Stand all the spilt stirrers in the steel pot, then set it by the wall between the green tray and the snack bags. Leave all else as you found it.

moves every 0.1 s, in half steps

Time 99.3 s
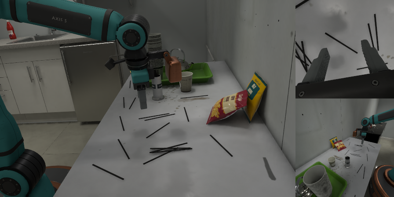C522 R488579434500598518485482597056

R475522382498476463500
R475524382498476463500
R477526383497476464500
R477530383497476464500
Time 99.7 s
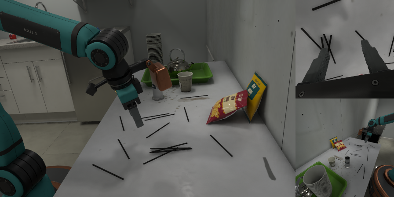C522 R484582415517596520469486594056

R478532386497476464500
R482534401497476464500
R486532423498478467500
R492522454498484477500
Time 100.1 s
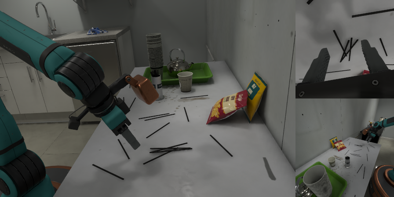C522 R481588396535591523453496588056

R497510479
hold
hold
hold
hold
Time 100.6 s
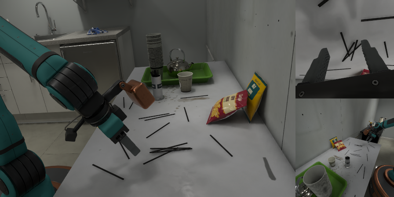C522 R480591392540588525448500585056

hold
R499498502
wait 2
R527518513505500489468
R552540523511500481500
R560560526515500474500
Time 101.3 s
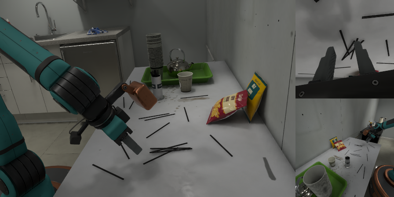C522 R485594394545585527448500585024

R547562520515500474500
R524552514516500472500
R510536507515500474500
R502518501511500481500
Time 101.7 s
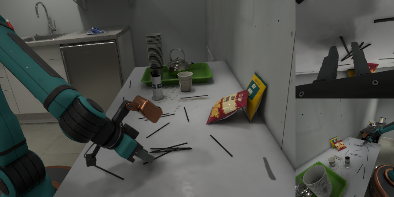C522 R491604397558574535448500585024

R500508500
R500504500
hold
hold
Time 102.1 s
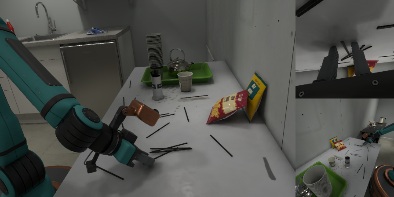C522 R491605397561570537448500585024

R497500501500500500482
hold
hold
hold
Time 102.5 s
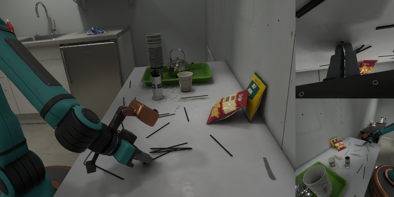C522 R491605397561570537448500585004

hold
hold
hold
R498488506499506512500
R496478509500512522500
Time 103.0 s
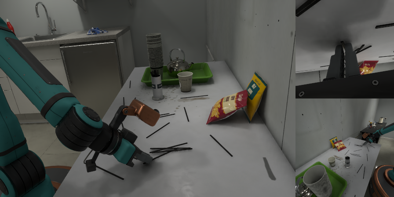C522 R491604397559572536449498586004

R496470514500516529500
R496470514500516529500
R498470513500514529500
R499470512500514529500
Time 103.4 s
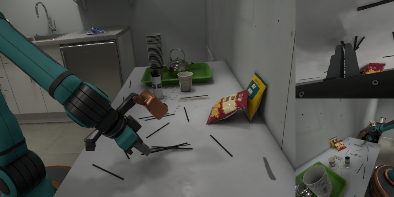C522 R491599399548582531459490591004

R501470513500514529500
R501470513500516529500
R502468516500516529500
R502464518500516529500
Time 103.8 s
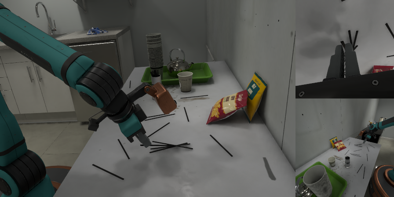C522 R491594402535590527471483594004

R504452527500514529500
R505440539500514529500
R501426563500514529500
R498418585500514529500
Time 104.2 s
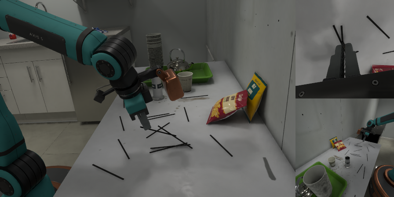C522 R492585408522595524482480596004

R497420602501514527500
R498426607503516528500
R497434611503516528500
R498438614502516530500
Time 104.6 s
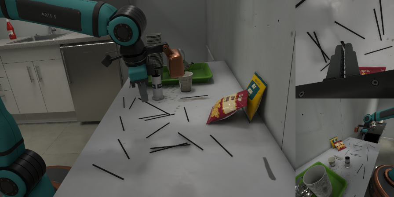C522 R491570429505597522497478597004

R500442615502514530500
R500446615502514530500
R501448616503514528500
R501452616504516529500
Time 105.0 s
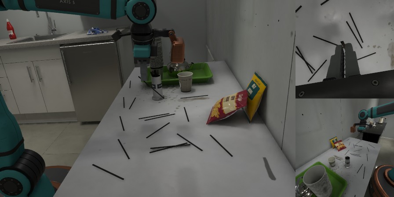C522 R492560450490597522510479597004

R504456616504516529500
R504458616503516531500
R506462617502514530500
R506464617503514528500
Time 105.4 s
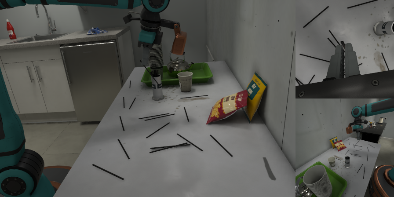C522 R493553471474594524524482595004

R507468615503514528500
R508472614504516529500
R510478603503516531500
R511486587504514529500
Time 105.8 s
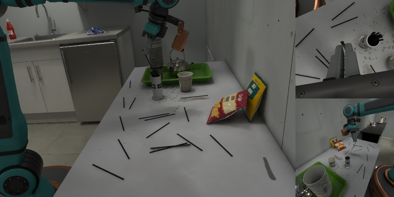C522 R495549491460587528536487592004

R509492554504510519500
hold
hold
hold
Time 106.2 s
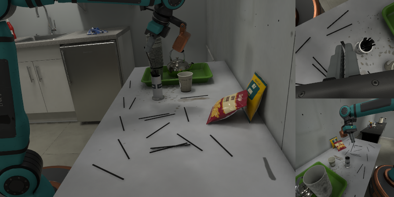C522 R496548496456585530540488591004

hold
R500498500500500500500
hold
R505502518500504507500
R515510546500512522500
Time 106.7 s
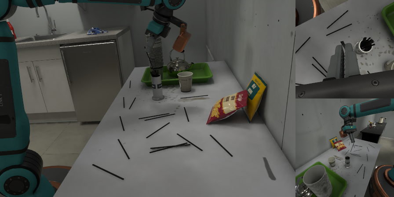C522 R496548496455584530540489591004

R527514571501518534500
R533512573501520542500
R527510557502516533500
R514514533501510520500
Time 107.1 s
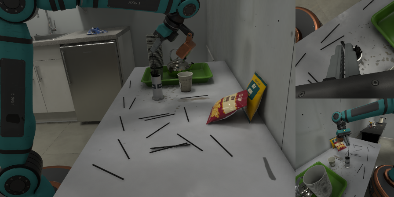C522 R502551509441573536551499586004

R502528516
R495544504
R497562501
R498572499
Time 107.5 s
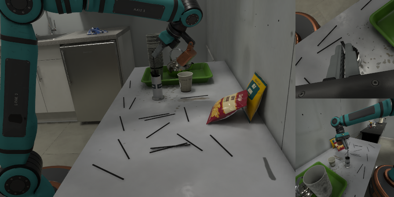C522 R502559511440570537553500585004

R498570499
R497560498
R497540498499500497516
R498520499
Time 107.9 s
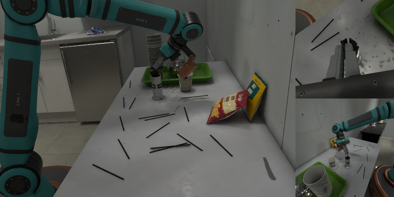C522 R502570511440570537553500585005

hold
R498498499500500500500
hold
hold
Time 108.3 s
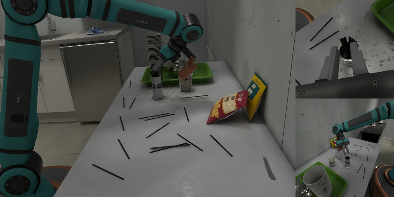C522 R502571511440571537553500585020

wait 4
R497496498
hold
hold
R493490474499492487536
R488484446496484473500
R481484410496478463500
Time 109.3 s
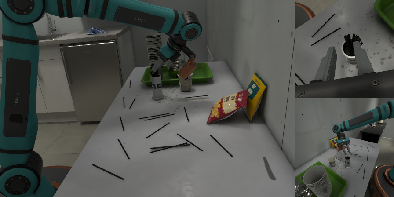C522 R502570506443575534549497587041

R478494389494478462500
R477506376494476462500
R478512372493476464500
R475516372494476462500
